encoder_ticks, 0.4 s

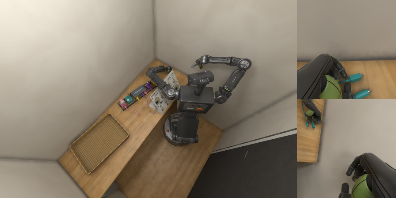R joints 146 22 -109 115 105 -77 55, 381 -62 339, 1 -38 -93, 92 38 -15, 9, tips 17 30 106, 18 64 108, 6 44 74, -10 40 66, -22 39 60. L joints 93 45 -134 78 4 16 132, 566 207 2, -11 -53 -84, -97 23 -2, 5, tips 17 -32 106, 18 -60 108, 6 -43 74, -10 -40 66, -21 -39 60. Torso joints 445. Base. Camera -574 283 1449, 44 11 -89, 11 -99 -7
3711,2301,809,3356,3239,1171,2676,9,17,30,106,18,64,108,6,44,74,-10,40,66,-22,39,60,3108,2558,520,2934,2093,2232,3544,5,17,-32,106,18,-60,108,6,-43,74,-10,-40,66,-21,-39,60,445,0,0,2048

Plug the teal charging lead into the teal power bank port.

3710,2301,809,3355,3238,1171,2676,9,17,30,106,17,64,108,6,44,74,-10,40,65,-21,39,60,3095,2556,529,2925,2095,2234,3537,0,18,-36,107,19,-52,108,6,-44,74,-10,-40,66,-21,-39,60,445,0,0,2048
